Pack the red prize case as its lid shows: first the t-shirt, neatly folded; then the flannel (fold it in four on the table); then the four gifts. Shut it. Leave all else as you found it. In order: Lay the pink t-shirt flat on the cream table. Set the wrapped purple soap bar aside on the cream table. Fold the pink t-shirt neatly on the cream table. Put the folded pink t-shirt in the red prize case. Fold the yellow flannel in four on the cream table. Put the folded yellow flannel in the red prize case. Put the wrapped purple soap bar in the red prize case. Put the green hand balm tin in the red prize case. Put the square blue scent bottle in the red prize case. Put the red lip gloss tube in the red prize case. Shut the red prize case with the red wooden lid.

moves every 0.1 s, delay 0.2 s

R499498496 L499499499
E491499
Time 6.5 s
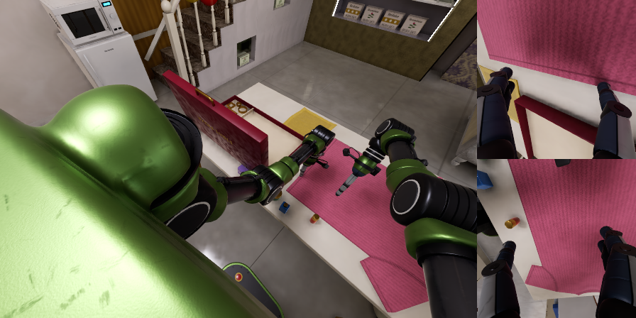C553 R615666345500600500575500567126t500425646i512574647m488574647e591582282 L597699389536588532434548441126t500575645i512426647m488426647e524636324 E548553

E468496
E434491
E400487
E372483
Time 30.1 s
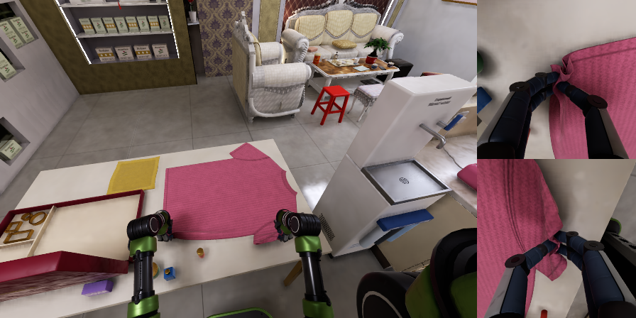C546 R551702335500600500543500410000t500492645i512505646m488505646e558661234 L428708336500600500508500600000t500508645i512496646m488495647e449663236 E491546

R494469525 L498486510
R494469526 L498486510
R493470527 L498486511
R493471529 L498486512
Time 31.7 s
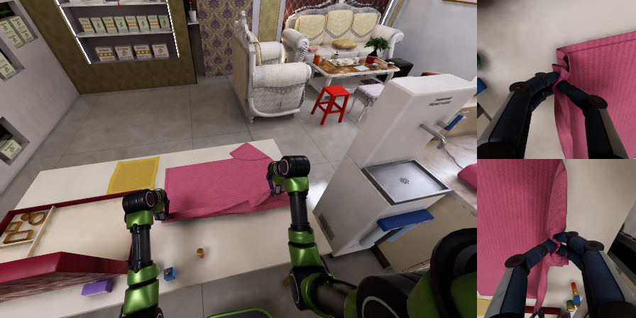C546 R543672369500600499543499410000t500492645i512505646m488505646e556659278 L425693351500600500508500600000t500508645i512496646m488495647e444661253 E491546

hold
hold
hold
hold
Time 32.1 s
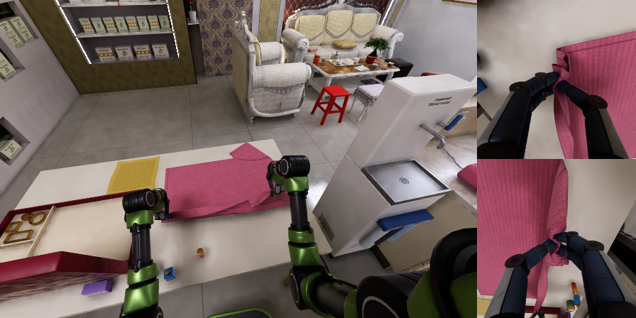C546 R543672369500600500543499410000t500492645i512505646m488505646e556659279 L425693351500600500508500600000t500508645i512496646m488495647e444661253 E491546

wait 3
R498503510501499500500 L499500503498500500500
R495507521 L498501508497500500500
R493511530 L497502512495500499500
R492513533 L496504514495500499500
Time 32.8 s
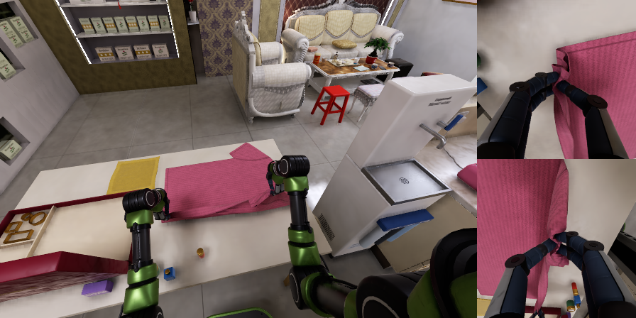C546 R543672370500600500543500410000t500492645i512505646m488505646e556659279 L425693352500600499508501600000t500508645i512496646m488495647e444661253 E491546

R493515533 L496505514495500499500
R493516531 L496505513495500499500
R493518530 L497505512495500499500
R494519529 L497505512495500499500
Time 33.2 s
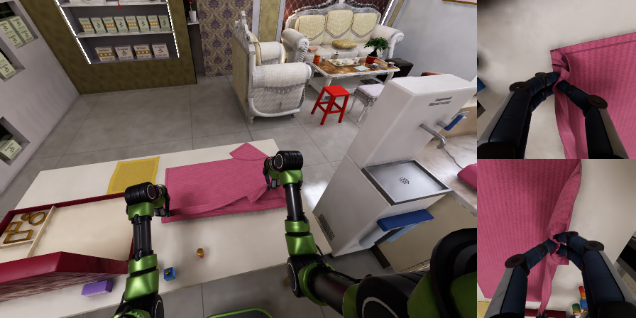C546 R541676380500600500544500410000t500492645i512505646m488505646e555657285 L424694355501600494508506600000t500508645i512496646m488495647e443660259 E491546

R494520528 L497506512495500499500
R494522526 L497507512495500499500
R494523525 L498508512495500499500
R495525524 L498509511495500499500
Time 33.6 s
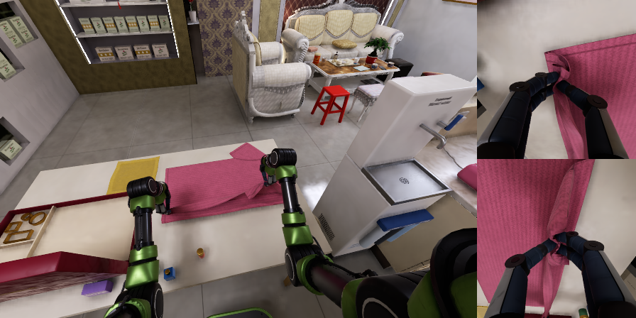C546 R538683390500600500544500410000t500492645i512505646m488505646e554654292 L423697360502599488508512599000t500508645i512496646m488495647e441657267 E491546

R495526523 L498510511495500499500
R496529522 L498511510495500499500
R496531521 L498511510495500499500
R496533519 L498512509495500499500
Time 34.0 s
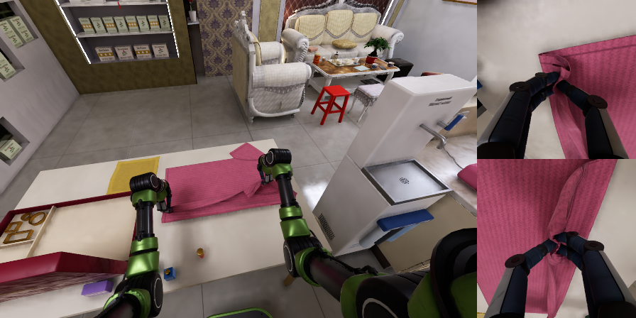C546 R537690397500600500544500410000t500492645i512505646m488505646e554652296 L423699363503598483508517598000t500508645i512496646m488495647e440655271 E491546

R496534518 L498513509495500499500
R496534516 L498513508495500499500
R497525512 L498510506
hold
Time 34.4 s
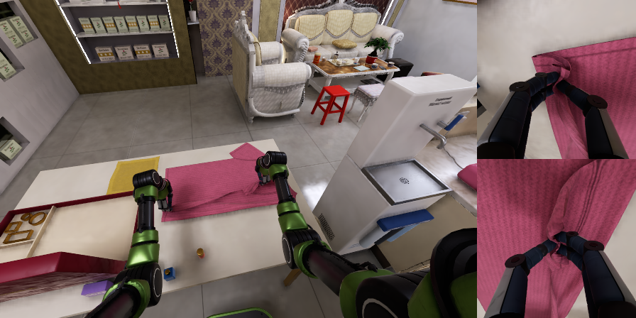C546 R536700403500600500544500410000t500492645i512505646m488505646e553649300 L422703366504597477508522597000t500508645i512496646m488495647e439652276 E491546

hold
hold
hold
hold
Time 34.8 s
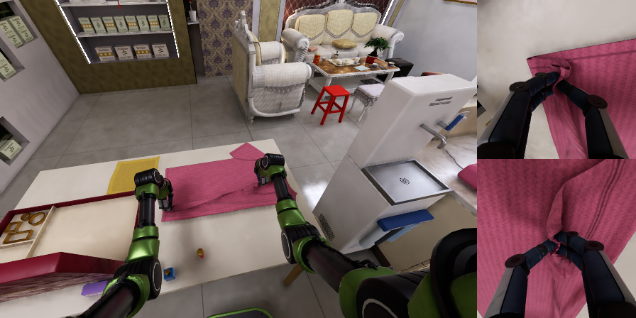C546 R535705405500600500544500410000t500492645i512505646m488505646e552647303 L422705367505597475508525597000t500508645i512496646m488495647e438651279 E491546

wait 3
R500499499t500527484i500479488m500479488 Lt500474484i500521488m500523487
R500500499501500500500t500515491i500490494m500490494 Lt500485491i500510494m500512493
R500500500t500495498i500509499m500509499 L500500500t500505498i500491499m500492498
R500501501502500501500t500482501i500520501m500520501 L500500501t500519501i500479501m500480500
Rt500479502i500522501m500522501 L500501502t500522502i500477501m500478500
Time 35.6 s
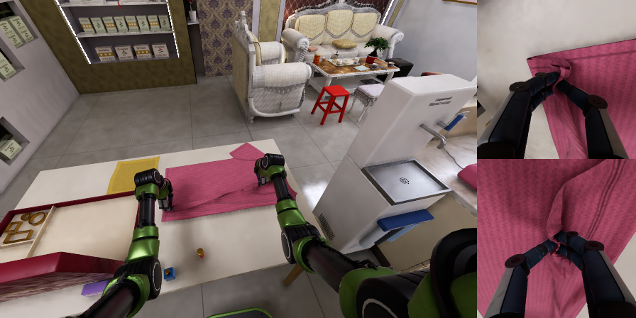C546 R535705406500600501544500410000t500492644i512505646m488505646e552647303 L422705367505597475508525597000t500508644i512495646m488494647e438651280 E491546

R500500502502500501500 L500501502m500482501
R500500502502500500500t500493501i500508500m500507500 L500501502t500507500i500492500m500492500
R499501503502500500500i500502500 L499500503t500501500i500498500m500498500
R499501504502500500500 L499500504
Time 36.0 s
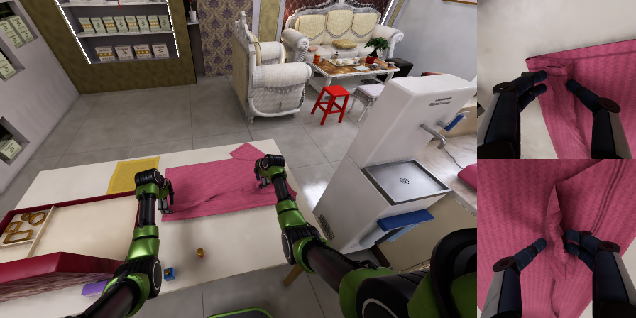C546 R535706406500600502544502410034t500474646i512525647m488525647e553647303 L422706368505597475508525597034t500527645i512475647m488475646e438650280 E491546

R499501505502500500500t500501500 L499501505i500501500
R499501506502500500500 L499502506
R499502506502500500500 L499502507
R498501507502500500500 L499501508
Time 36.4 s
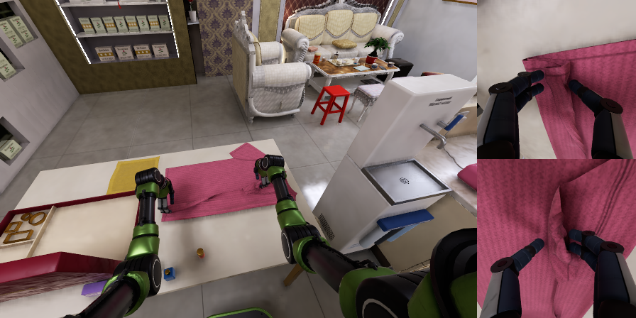C546 R535706408500600504544504410038t500472646i512527647m488527647e552647303 L421706369505597475508525597038t500528645i512473647m488473646e437649282 E491546

R498501508502500501500 L498501508
R498501509502500501500 L498500510
R498500510502500501500 L498500510
R497500512502500500500 L497500512
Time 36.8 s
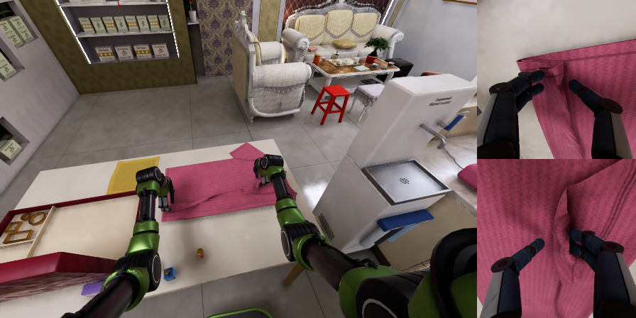C546 R534707410499600506544506410037t500472646i512527647m488527647e552646304 L421707371505597475508525597037t500528645i512474647m488473646e437648284 E491546

R497499512502500500500 L497500512
R498500509 L498500509
L499499505
R500499502501500500500
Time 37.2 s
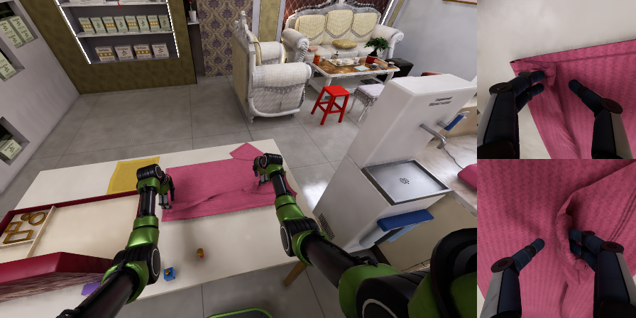C546 R533707414499600508544507410037t500472646i512527647m488527647e552643308 L420708375505597475508525596037t500528645i512474647m488473646e436645288 E491546

hold
hold
hold
hold
hold
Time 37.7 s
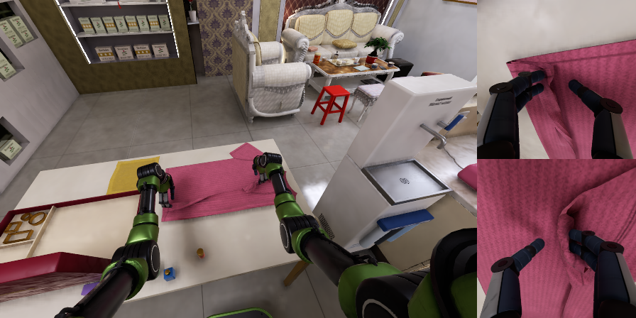C546 R533707415499600509544508410037t500472646i512527647m488527647e552643309 L420707377505597475508525597037t500528645i512474647m488473646e436644289 E491546

hold
hold
R500499498
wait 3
R499500502501500500500 L500496499501500500500
R499500505503500501500 L500493499502500501500
R498500508504500501500 L500490499504500501500
R498499509505500501500 L500488499505501501500
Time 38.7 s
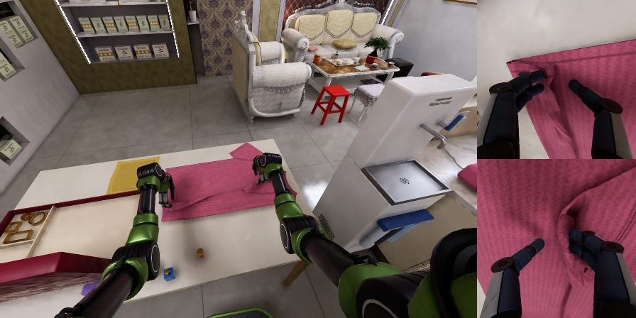C546 R533707415499600509544509410037t500472646i512527647m488527647e552643308 L420707376505597475508524597037t500528645i512474647m488473646e436644289 E491546

R498499509505500501500 L501487498505501501500
R498498510505500501500 L501486498505501501500
R498498510505500501500 L501486498505501501500
R498498510505500500500 L500485499505501501500
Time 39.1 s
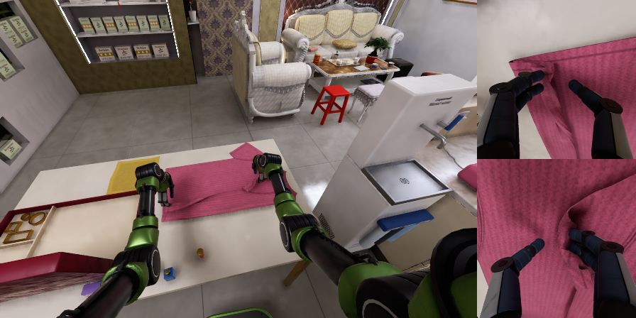C546 R532708418498599514543513411037t500472646i512527647m488527647e551642309 L420704377504598480509520598037t500528645i512474647m488473646e436646287 E491546

R498497510505500500500 L500484499505500501500
R497498510505500501500 L500484498505500501500
R498498510505500501500 L500484498505500501500
R498498510506500501500 L500483498505501501500
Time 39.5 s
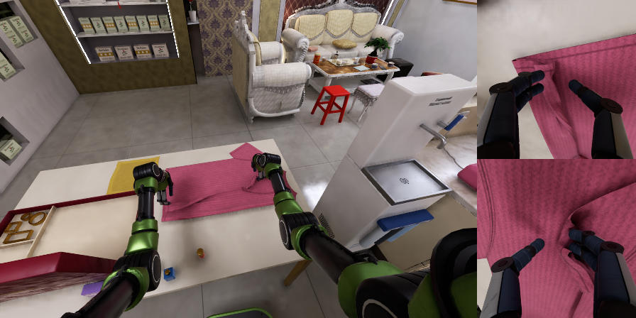C546 R532707422498598519543518412037t500472646i512527647m488527647e551641311 L420700377502599485509515598037t500528645i512474647m488473646e437648284 E491546

R498497511506500501500 L501482497505501501500
R498497511507500501500 L501481496504501501500
R497497511507500501500 L501480496504501501500
R498497511507500501500 L501479496505501500500
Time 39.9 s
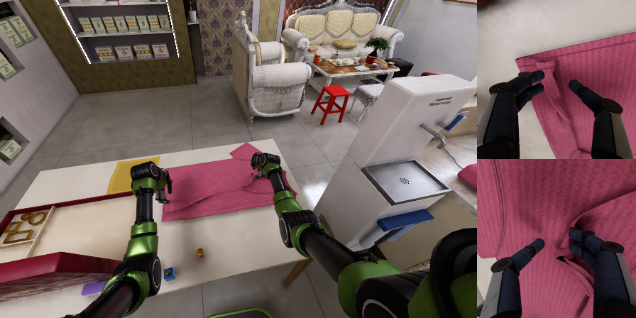C546 R531707426496597524543523413037t500472646i512527647m488527647e551640312 L420695376501599490510510599037t500528645i512474647m488473646e438650281 E491546

R497498511507500501500 L501479495505501500500
R497498511507500501500 L501479494505501501500
R497498511507500501500 L502478494505500501500
R498498511506500501500 L502478494504500501500
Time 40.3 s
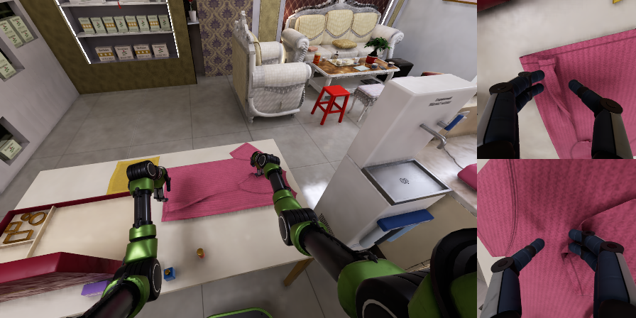C546 R530706430495595532543531415037t500472646i512527647m488527647e551639313 L420688375501600496511504599037t500528645i512474647m488473646e438652278 E491546

R499497508505500501500 L501483496
L501490497502500500500
hold
R500499499
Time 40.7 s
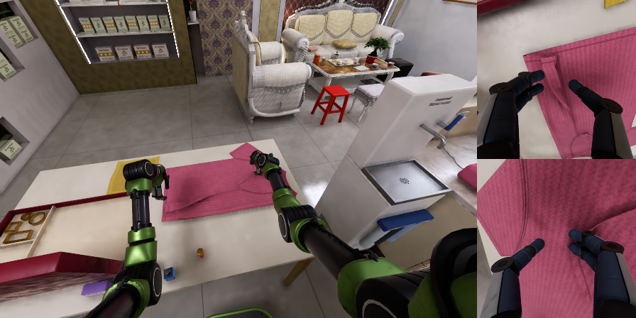C546 R529706433494593537543535417037t500472646i512527647m488527647e550638315 L420683374500600499511501599037t500528645i512474647m488473646e439652277 E491546

hold
hold
R500493498499499500500 L512511491505500501500
R500487498499498499500 L523522483511499502500
R500482497498498499500 L532531476516499503500
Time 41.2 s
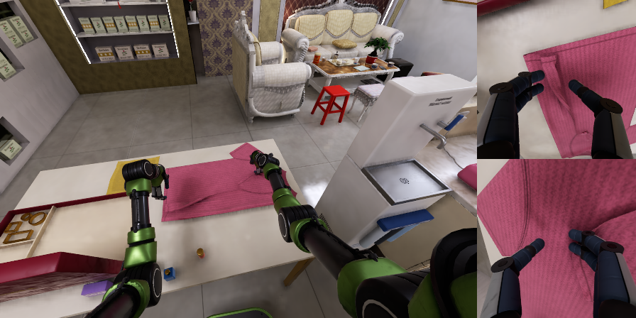C546 R529706433494593537543536417037t500472646i512527647m488527647e550638315 L420682374500600500511500599037t500528645i512474647m488473646e439653276 E491546

R501480495498498499500 L534533474518498504500
R501480494498498499500 L531531476519498504500
R502481494498497499500 L525530480518498504500
R501482493498497499500 L517526486516499503500
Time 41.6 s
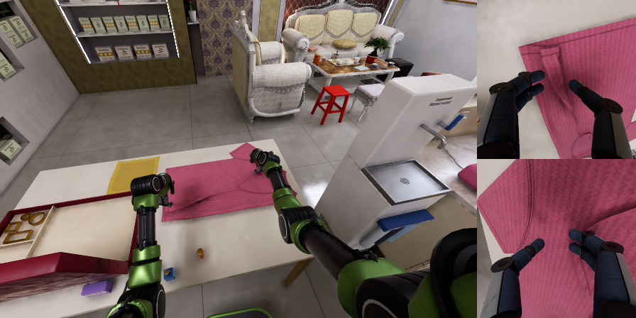C546 R529702433494593536544534417037t500472646i512527647m488527647e551638314 L428690369497599512510488599037t500528645i512474647m488473646e444659262 E491546

R502482492498497499500 L510524491513499502500
R501482491498498499500 L505520495
R502481490498498498500 L502519497
R502482489498498498500 L501516499
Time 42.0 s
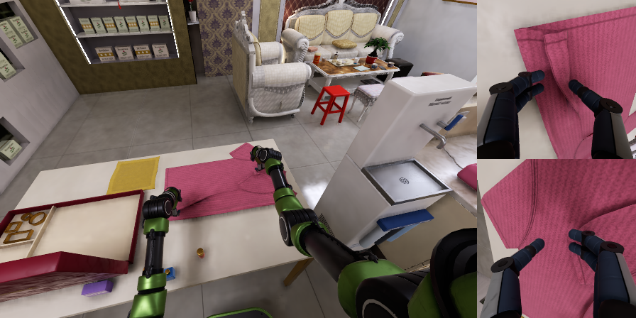C546 R530697431494594534547532418037t500472646i512527647m488527647e551640313 L434698365493595529509472595037t500528645i512474647m488473646e447662247 E491546

R502483488497497498500 L500515500501500500500
R503483487 L500512502
R503483486498497499500 L499510503
R505483481498497499500 L497506507
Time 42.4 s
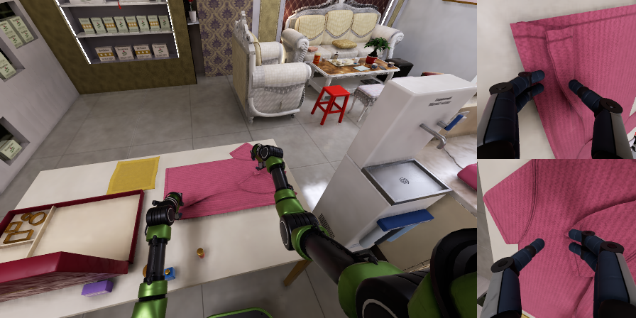C546 R530692429495595532550530418037t500472646i512527647m488527647e551642310 L434704365493594533509468594037t500528645i512474647m488473646e448663244 E491546

R506483475498497499500 L496503510
R508483467497498499500 L494501513
R510482460497498499500 L494500514
R512483453497498499500 L494500514
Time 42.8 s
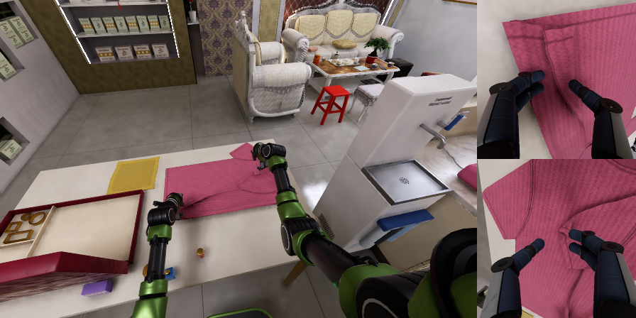C546 R531687424495595529552527419037t500472646i512527647m488527647e552644307 L434707367493594533509468594037t500528645i512474647m488473646e448662246 E491546

R514483448498497499500 L494499514
R515484444498497499500 L494499514
R516484442498498499500 L493499514
R516486442498498499500 L493499514
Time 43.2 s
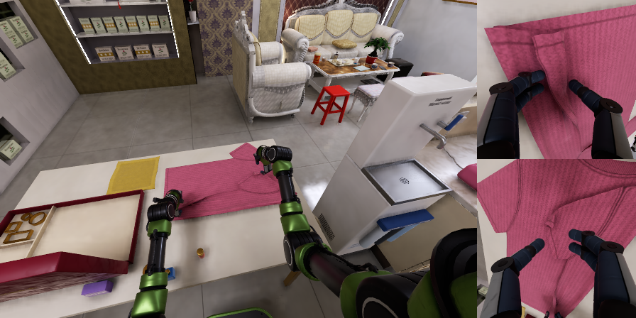C546 R535682411496596527554525420037t500472646i512527647m488527647e554651297 L432707371493594533509468594037t500528645i512474647m488473646e447662250 E491546

R516487443 L493499515
R515489446498498499500 L494499515
R514490450 L494499515
R512492456497498499500 L494500514
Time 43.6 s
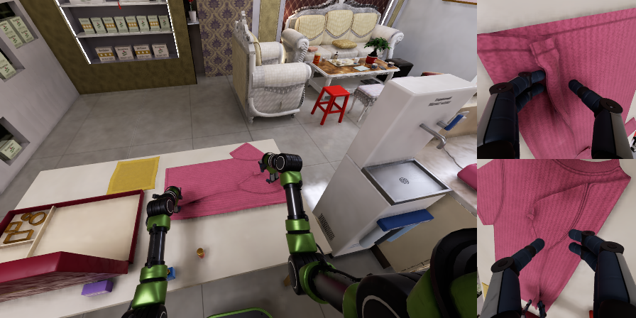C546 R540677392496597525557523421037t500472646i512527647m488527647e557658281 L430707376493594533509468594037t500528645i512474647m488473646e446660256 E491546

R511493461 L494499514
R511494465 L494499514
R510495468498498500500 L493499515
R510496470498498499500 L493499515
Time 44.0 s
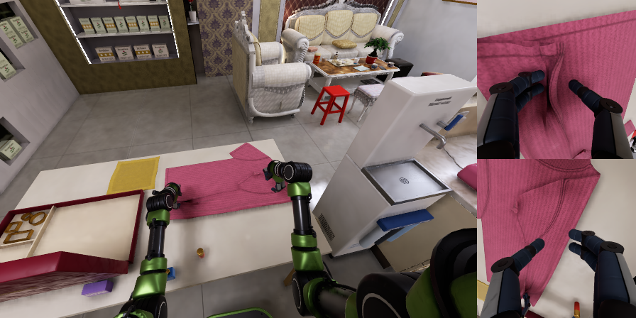C546 R543675380496597524558521421037t500472646i512527647m488527647e558660274 L428707380493594533509468594037t500528645i512474647m488473646e445659260 E491546

R510496471498498499500 L493499514
R510496472 L493499514
R509496473498499500500 L494500514
R508497474498498500500 L494499515
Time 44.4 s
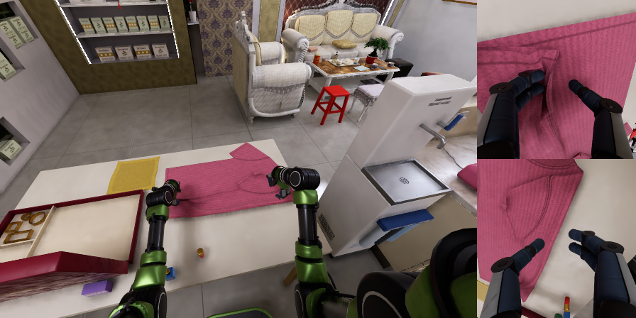C546 R546674371497598522560519422037t500472646i512527647m488527647e558662268 L426707385493594533509468594037t500528645i512474647m488473646e444658265 E491546

R508497476498498499500 L494499514
R508498477498498499500 L494499515
R508498479 L493499514
R508498481498499499500 L494499514
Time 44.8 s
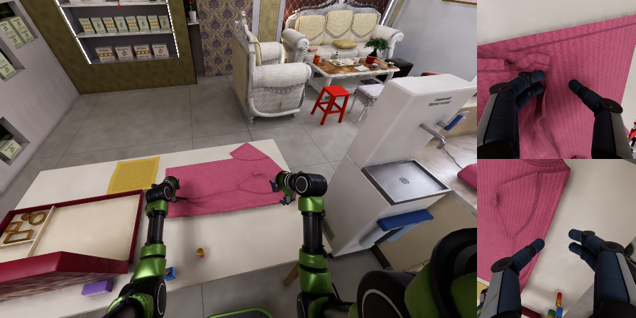C546 R549673363497598520561518423037t500472646i512527647m488527647e559662262 L424707390493594533509468594037t500528645i512474647m488473646e442656270 E491546

R508499483498499499500 L494499514
L496499510
R503499493499499500500
hold
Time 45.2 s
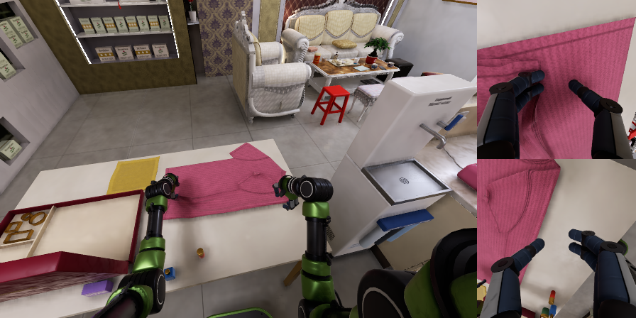C546 R552672357497598518562516423037t500472646i512527647m488527647e559663258 L422707394493594533509468594037t500528645i512474647m488473646e441654274 E491546

hold
hold
hold
hold
hold
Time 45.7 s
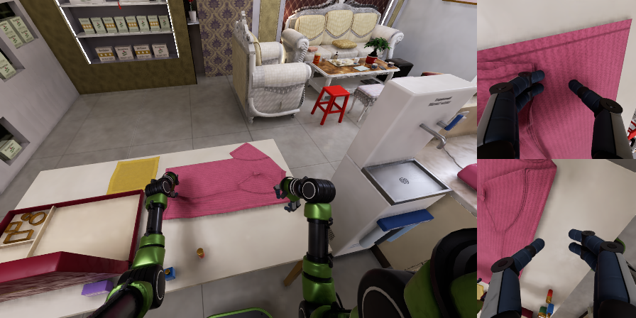C546 R552672356497598517563515424037t500472646i512527647m488527647e559663258 L422707396493594533509468594037t500528645i512474647m488473646e441653276 E491546

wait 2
L501491499499501500500
L501483498498503500500
L501475496498504500500
L501473494497504500500
L502472491497504500500
L502472489497504500500
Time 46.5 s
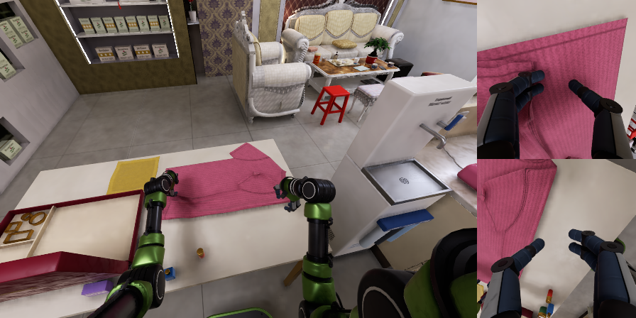C546 R552672356497598517563515424037t500472646i512527647m488527647e559663258 L422704396493595532511469594037t500528645i512474647m488473646e441653276 E491546

L503472486497504500500
L504472483497504500500
L507471473497504500500
L510471462497504500500
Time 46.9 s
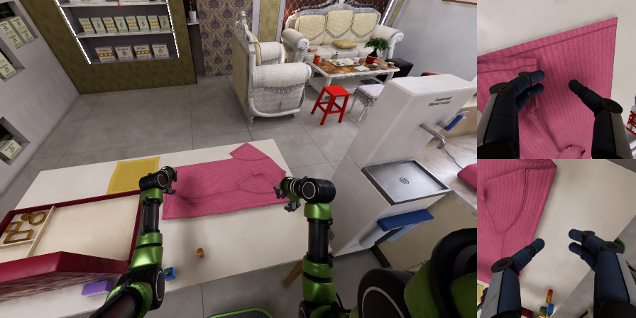C546 R552672356497598517563515424037t500472646i512527647m488527647e559663258 L422695393495595529515472595037t500528645i512474647m488473646e441653275 E491546

L515470449497504500500
L518470438496504500500
L521472432496504500500
L522474428496503501500
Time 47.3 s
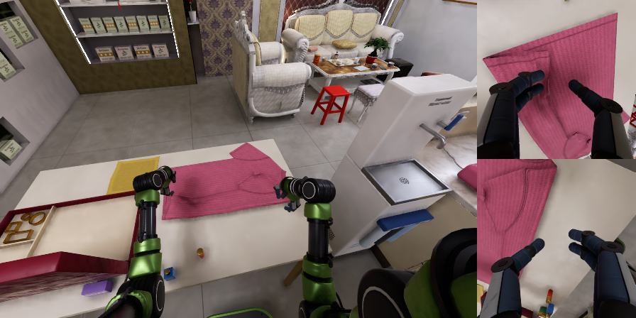C546 R552672356497598517563515424037t500472646i512527647m488527647e559663257 L425687383496596527519474595037t500528645i512474647m488473646e442656269 E491546

L522478430496503500500
R500500499 L521481434497503500500
L520484437496503500500
L519487440496503500500
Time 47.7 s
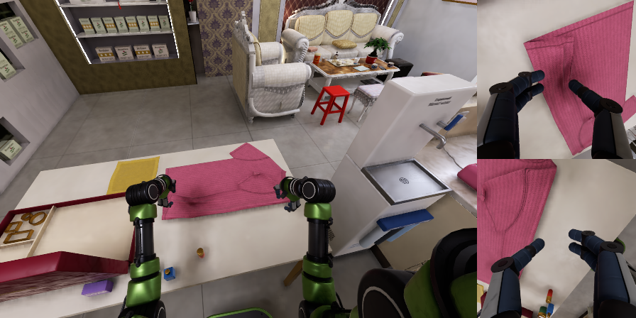C546 R552672356497598517563515424037t500472646i512527647m488527647e559663258 L431679363496597524522478595037t500528645i512474647m488473646e445661255 E491546

L518488441496503500500
L518490442496503500500
L517492443496503500500
L517494446497503500500
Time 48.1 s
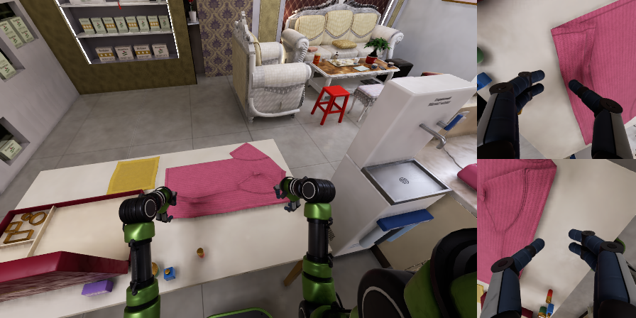C546 R552672356497598517563515424037t500472646i512527647m488527647e559663258 L437674345497598521525481595037t500528645i512474647m488473646e448663241 E491546

L512496460
hold
L503498489
hold
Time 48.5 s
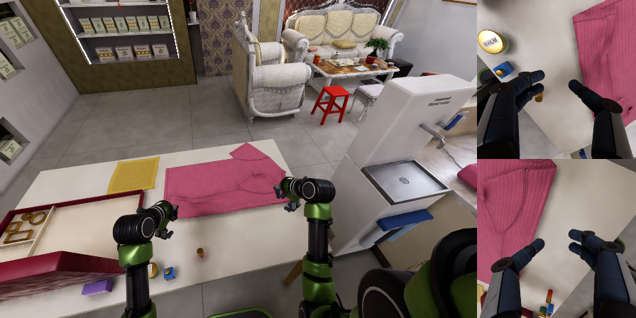C546 R552672356497598517563515424037t500472646i512527647m488527647e559663258 L442672328497598518528484595037t500528645i512474647m488473646e450663227 E491546

hold
hold
E501500
E514497
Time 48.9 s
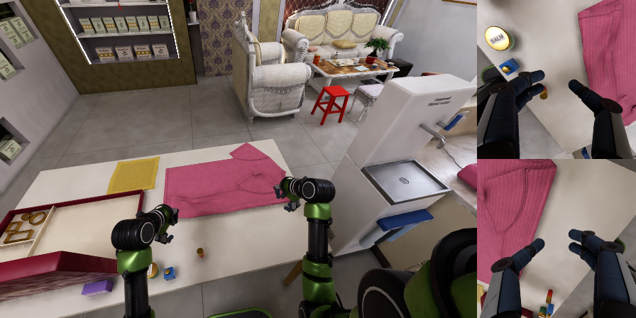C546 R552673356497598517563515424037t500472646i512527647m488527647e559663258 L443672327497598517528484595037t500528645i512474647m488473646e450663226 E491546

E540492
E573486
E606480
E633475
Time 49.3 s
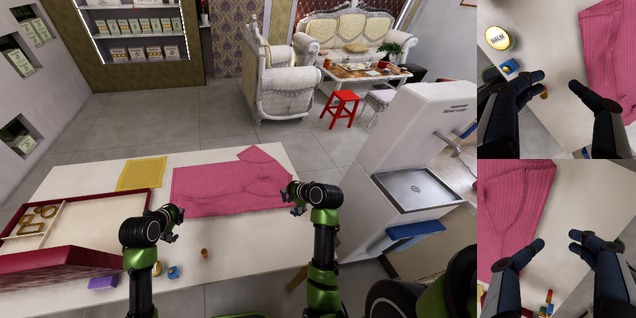C544 R567673349499598518553515417037t500472646i512527647m488527647e561663251 L455673333499598518540484590037t500528645i512474647m488473646e450663233 E499544

E651471
E658470
E654470
E639473
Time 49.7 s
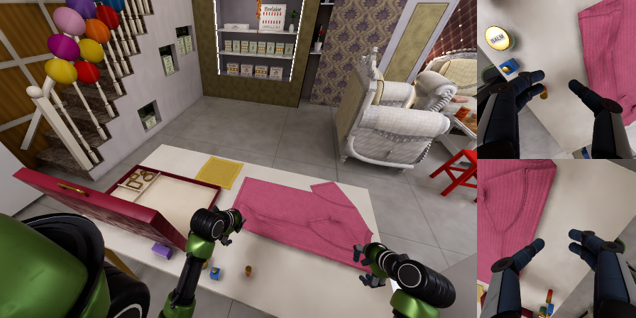C539 R616675305508598516507515401037t500472646i512527647m488527647e564665221 L509674344508598516578484561037t500528645i512474647m488473646e457665258 E527539

E614478
E581485
hold
L499500500
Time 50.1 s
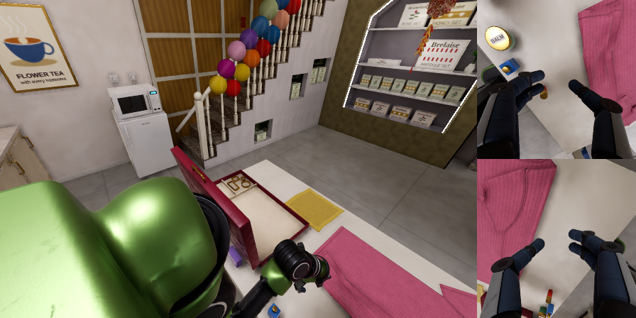C533 R638677234515598509453515413037t500472646i512527647m488527647e550667191 L570676324515598509598484510037t500528645i512474647m488473646e479667279 E559533

hold
hold
hold
hold
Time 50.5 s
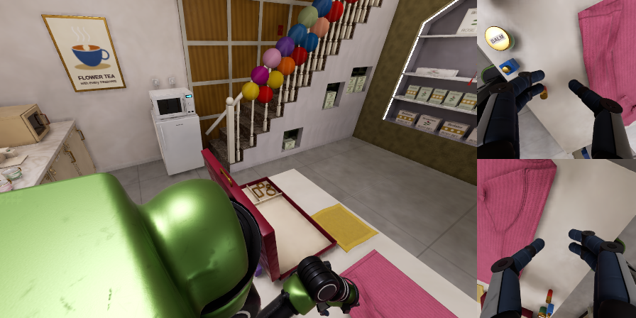C532 R638677219516598507444515419037t500472646i512527647m488527647e545668186 L580677316516598507599484499037t500528645i512474647m488473646e485667281 E566532

hold
E496501
E479505
E450512
E415520
E383528
E359534
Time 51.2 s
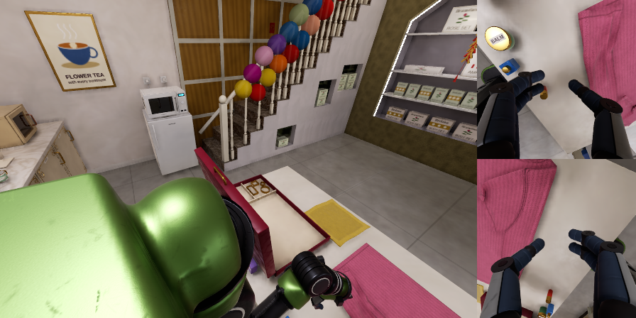C533 R638677228516598508449515415037t500472646i512527647m488527647e548667189 L574677321515598508599484505037t500528645i512474647m488473646e481667280 E562533

E345537
E344537
E354535
E375530
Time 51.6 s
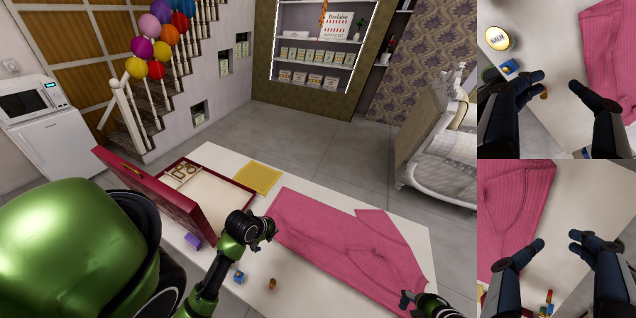C540 R622675295509598515498515401037t500472646i512527647m488527647e563665216 L519674344509598515583484554037t500528645i512474647m488473646e460665262 E532540

E406523
E443514
hold
hold
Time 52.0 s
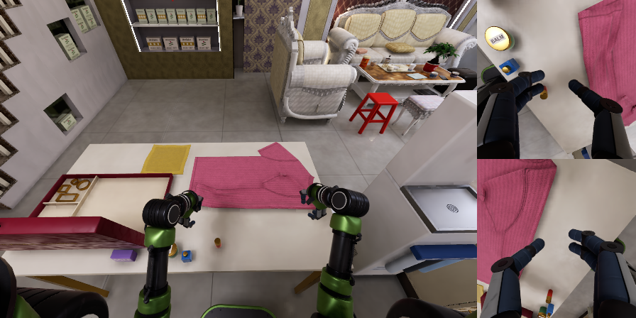C547 R570672348500598518551515415037t500472646i512527647m488527647e562662250 L457672335500598518542484589037t500528645i512474647m488473646e450662234 E500547

hold
hold
hold
hold
